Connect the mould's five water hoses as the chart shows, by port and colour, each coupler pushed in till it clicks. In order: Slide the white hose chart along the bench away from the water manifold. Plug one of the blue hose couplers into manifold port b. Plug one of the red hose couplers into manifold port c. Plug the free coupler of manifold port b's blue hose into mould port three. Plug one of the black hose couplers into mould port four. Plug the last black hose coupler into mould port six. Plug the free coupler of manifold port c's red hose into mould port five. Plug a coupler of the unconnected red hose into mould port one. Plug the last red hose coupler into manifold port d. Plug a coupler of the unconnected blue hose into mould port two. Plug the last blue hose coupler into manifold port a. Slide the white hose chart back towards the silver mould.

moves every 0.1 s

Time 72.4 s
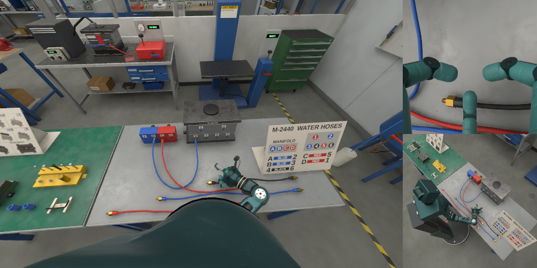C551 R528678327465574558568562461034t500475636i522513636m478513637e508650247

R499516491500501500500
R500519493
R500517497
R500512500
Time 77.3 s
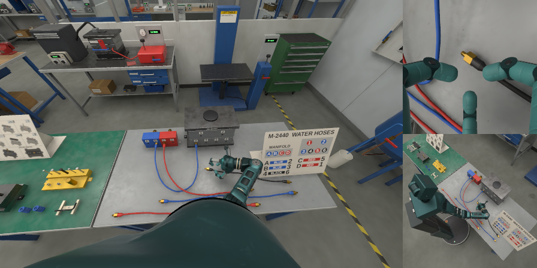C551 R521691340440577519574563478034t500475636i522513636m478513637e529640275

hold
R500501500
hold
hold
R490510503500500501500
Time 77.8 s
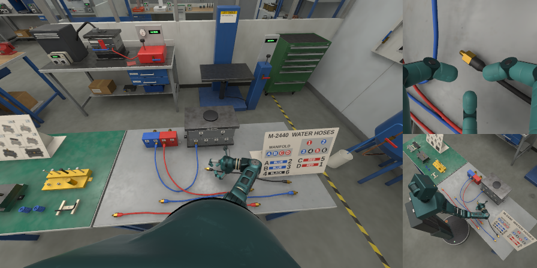C551 R520693340440578519574563478034t500475636i522513636m478513637e529640276

R481519506
R483520506500499501500
R490517504
R496513502
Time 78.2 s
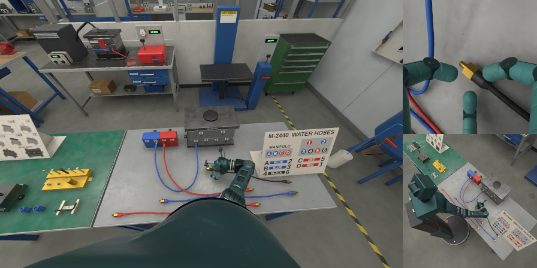C551 R514701342438576518573564479034t500475636i522513636m478513637e528639279

R499509500t500502501i498499500m503498500
R500504500t500504501i496497500m505497500
R500503500t500504500
Rt500504500i496498500m505497500
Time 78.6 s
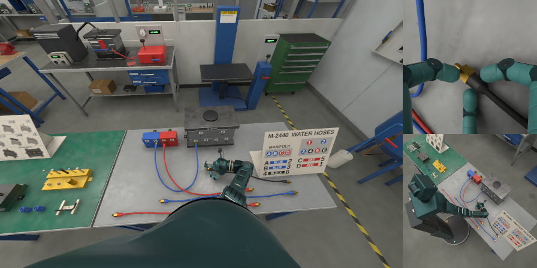C551 R513703342438576518574564479026t500479637i519511636m482510637e529638281

R499503500t500503500i496498500m504497500
R499503500t500503500i496498500m504497500
Rt500504500i499499500m501500500
Rt500504500i501500500
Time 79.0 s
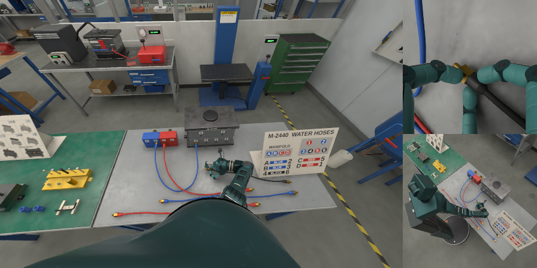C551 R514703342439577518574564479019t500483637i517510637m485509637e529638281

Rt500502500
R499503499t500502498i495497497m505497497
hold
R499498500
R499492500t500502499m506497497
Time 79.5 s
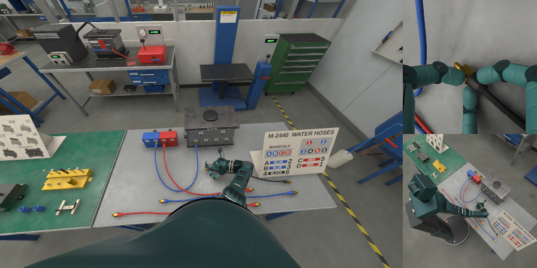C551 R513702342438577518574564479017t500485635i516509636m485508637e529638281

R500484500t500502499i494497497m506496496
R500479499m507496495
R500485499t500502499i493496496m508496495
Rt500502499i492495495m508495494
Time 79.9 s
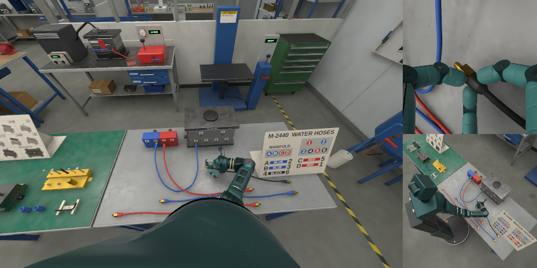C551 R514696342439577518574564479016t500486634i516509636m486508637e527640277

Rt500502499m509495494
Rt500502499i490495494m510495493
Rt500502499i490494493m511494492
Rt500502499i489494493
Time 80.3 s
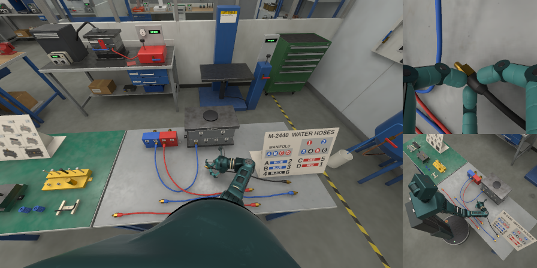C551 R514696342438577518574564479015t500487633i516509636m486508637e526640277

R500496501499502500500t500503499i488493492m512493491
R500491504499504501500i487493491m513493490
R500486511498510502500i487493491
R500482519496519504500m514493490
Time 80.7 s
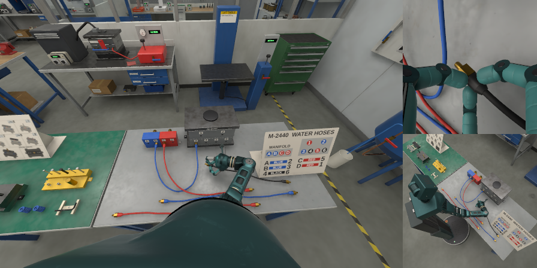C551 R514692346439576523569565469015t500488633i516509636m486508637e525642275

R498481525494524506500i487493491m514493490
R495482527493526508500i486493490m514493489
R493485528493526509500t500501500i486493490m514493489
R492489529493526509500i486493490m514493489
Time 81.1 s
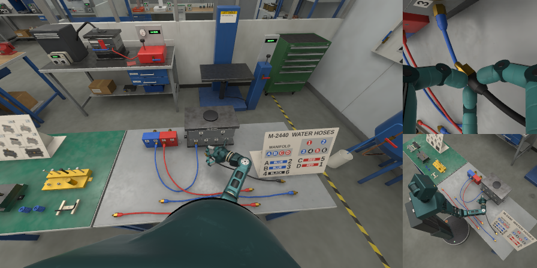C551 R512684358442572538543567439015t500488633i516509636m486508637e520645270

R492492528494525509500i486494490m514493489
R492494525495525510500i486494490m514494488
R494498521495526511500i486494490m514494488
R496503516496525512500t500501501i486494490m514494489
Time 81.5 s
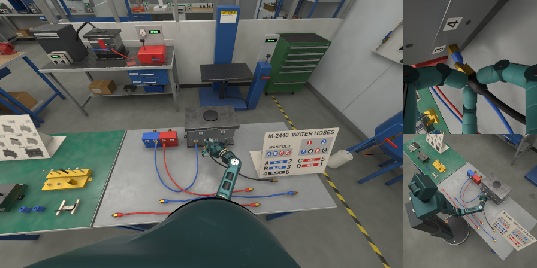C551 R509682369447567552507565424015t500488633i516509636m486508637e514647266

R498507512497525512500i486494490m514494489
R501512510498525513500i486494490m514494489
R503517508498522512500i486494490m515494489
R504520506498518510500i486494490m515494489
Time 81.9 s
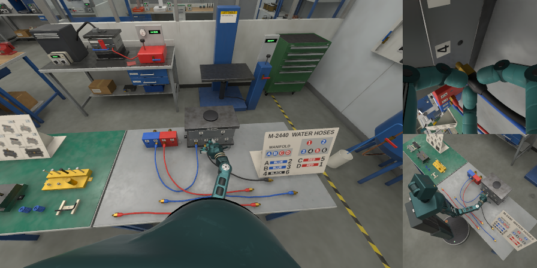C551 R510688374455560567470560426015t500488634i516509636m486508637e510648261

R503518506498512507500i486495490m515495489
R502512505498506504500i486495490m515495489
R501505504499503501500i486495490m515495489
R500502502i486495490m515495489
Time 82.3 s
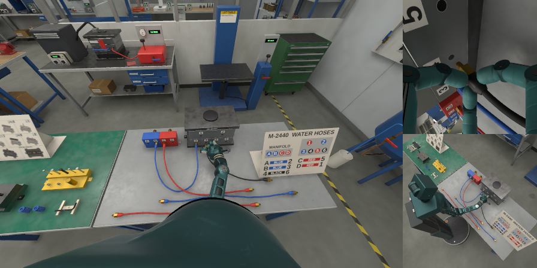C551 R510692375458559569460557428015t500488634i516509636m486508637e509648262

Ri485495490m515495489
Ri485495490m515495489
Ri485495490m515495489
R500500502t500500501i485495490m515495489
R501498507i485495490m515495489
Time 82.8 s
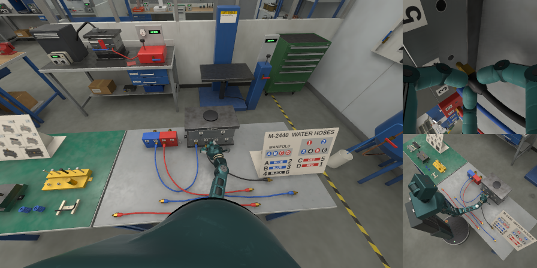C551 R510692376458559569460557428015t500488634i516509636m486508637e509648263

R501498509i485495489m515495488
R500499508i485495489m515495488
R500500506i485495489m515495488
R500500505i485495489m515495488
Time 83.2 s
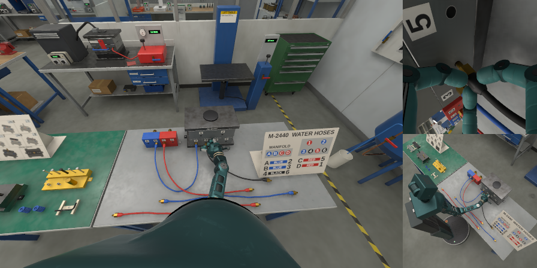C551 R510692379458559569460557428015t500488635i516509636m485508637e510647266

R500499504i485495490m515496489
Ri485496489m515496489
Ri485496490m515496490
Ri485496490m515496490
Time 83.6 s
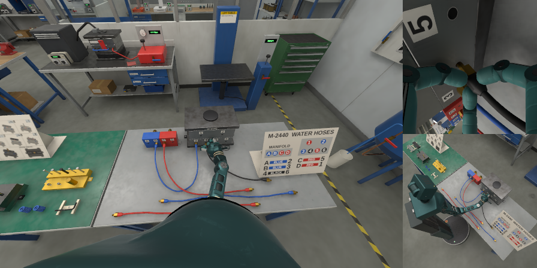C551 R510691380458559569460557428015t500487635i516509635m485508636e510647267

Ri485496490m515496490
Ri485496490m515496490
Ri485496491m515496490
Ri485496490m515496490
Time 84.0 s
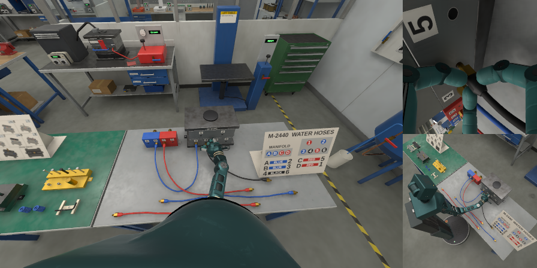C551 R510691380458559569460557428015t500487635i516509635m486508636e510647267

Ri485496490m515496490
Ri485496491m515496491
Ri485496491m515496491
R500500501i485496491m515496491
R500500498i485496491m515496491
R500500494501501500500i485496490m515496490
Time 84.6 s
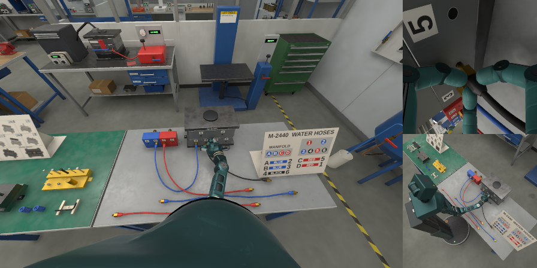C551 R510691379458559569460557428015t500487635i515509635m486508636e510647266

R500500490503505500500i485496490m515496490
R500500490506507500500t500500499i485496490m515496490
R499500493506508500500i485497490m515497490
R499501497505507500500i485497490m515497490
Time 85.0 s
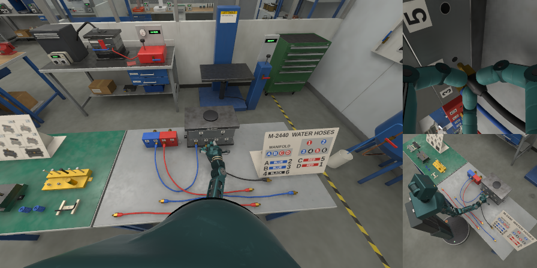C551 R511691376465554577454562436015t500487635i515509635m486508636e508649261

Rt500504496i489493493m512493492
hold
hold
Rt500501500
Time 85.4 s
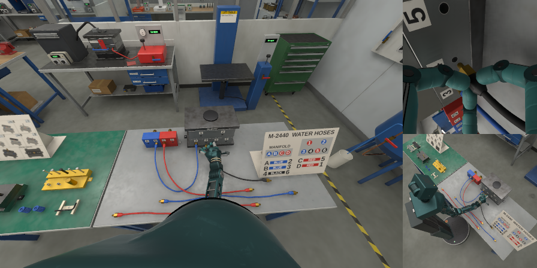C551 R510692376467552579452563439012t500491631i515509636m486508636e507649259

Rt500500501
hold
hold
hold
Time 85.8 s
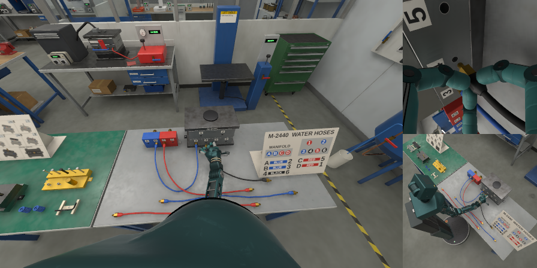C551 R510691376467552579452563439012t500491632i515509636m485508636e507649260

R500500504
R499500508
R499499508
R500500506
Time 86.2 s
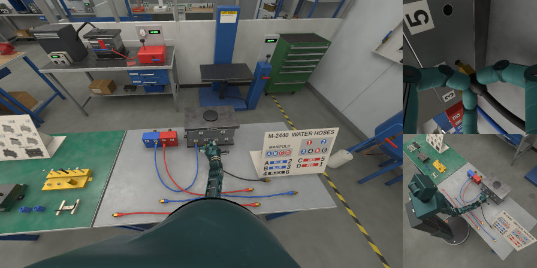C551 R510691379467552579452563439013t500491632i516509636m485508636e508648262

R500500505
R500499505
R500500503
hold
